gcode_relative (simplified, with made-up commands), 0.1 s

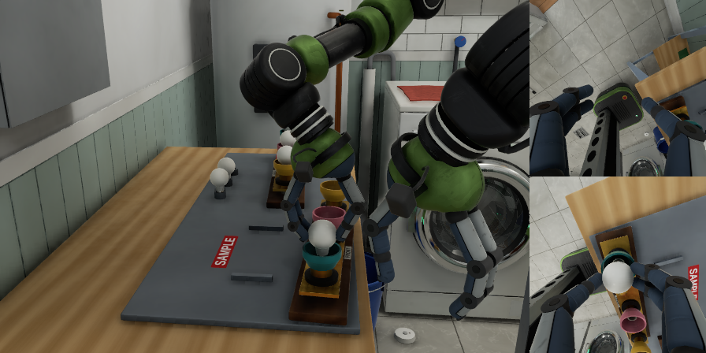R 383 249 135, -2 0 -100, 98 -21 -3, 36, tips 0 -27 145, 12 26 147, -12 26 146. L 277 486 190, 0 0 -100, 81 -59 0, 67, tips 0 43 145, 12 -42 147, -12 -41 147. Base. Camera 373 971 470, 12 -94 -33, -99 -13 -1

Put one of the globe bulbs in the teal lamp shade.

T1 G91 G1 X0.1 Y0.4 Z-0.1 A0.0 B-0.2 C-9.5 S21.4
T2 G91 G1 X0.0 Y0.0 Z0.0 A0.0 B0.0 C0.0 S67.6
